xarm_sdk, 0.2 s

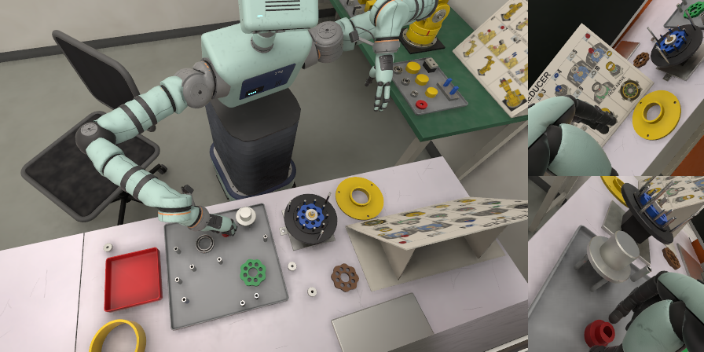R 525 -318 26, 0 0 -100, 53 85 0, 16, tips 13 19 104, 13 60 105, 5 36 62. L 419 209 241, 0 0 -100, -94 33 0, 81, tips 13 10 103, 18 -89 104, 3 -90 105. Base. Camera 827 -345 832, -45 23 -86, 45 90 1
right.set_servo_cartesian([525.0, -318.0, 25.6, -179.9, 0.2, 147.9])
right.set_gripper_position(170)
right.move_thumb(12.9, 19.2, 104.1)
right.move_index(12.7, 59.8, 104.8)
right.move_middle(5.4, 36.2, 61.9)
left.set_servo_cartesian([419.2, 209.0, 241.3, -179.8, -0.1, -109.6])
left.set_gripper_position(850)
left.move_thumb(12.7, 10.3, 103.3)
left.move_index(17.8, -89.0, 104.3)
left.move_middle(3.4, -89.5, 105.3)
base.move(0.0, 0.0, 0.0)

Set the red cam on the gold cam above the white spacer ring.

right.set_servo_cartesian([525.5, -317.4, 26.0, -179.9, 0.2, 147.9])
right.set_gripper_position(204)
right.move_thumb(12.2, 17.0, 104.5)
right.move_index(12.5, 61.7, 105.0)
right.move_middle(5.4, 36.3, 62.9)
left.set_servo_cartesian([419.4, 209.1, 241.2, -179.7, -0.1, -109.6])
